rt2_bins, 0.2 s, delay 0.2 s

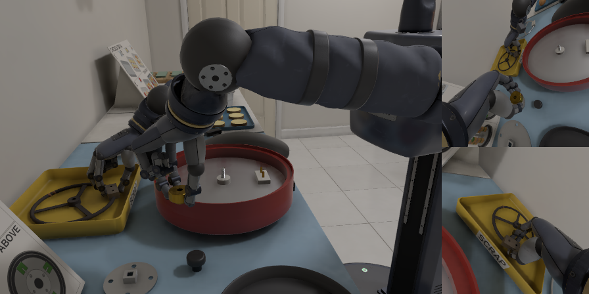R 775 -46 22, 18 3 -98, 97 14 19, 20, tips 16 30 124, 24 65 126, 6 65 126, -10 43 56, -22 42 51. L 668 247 139, 0 0 -100, -45 89 0, 23, tips 14 -27 124, 23 -65 125, 6 -66 125, -10 -43 55, -22 -41 51. Base. Camera 735 685 376, -26 -89 -36, -95 30 -4

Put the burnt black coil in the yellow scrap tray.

0 128 128 144 128 128 128 162 128 122 128 127 135 127 128 134 127 128 127 130 128 127 129 128 128 128 128 128 128 233 128 128 128 128 128 128 128 128 128 128 128 128 128 128 128 128 128 128
